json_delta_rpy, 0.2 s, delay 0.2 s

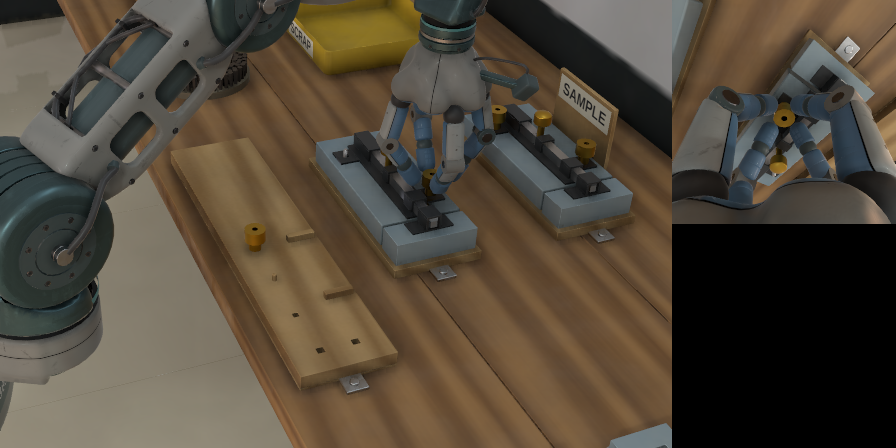R 643 227 58, 0 0 -100, -100 -8 0, 27, tips 0 -23 157, 23 0 157, 0 23 157, -23 0 158. Base. Camera 335 -836 730, 15 81 -57, 99 -16 3

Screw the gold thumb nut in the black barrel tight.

{"arm": {"position": {"x": 0.5, "y": 0.4, "z": -0.2}, "rotation": {"roll": 0.0, "pitch": 0.0, "yaw": -11.3}, "grip": 0.10}}
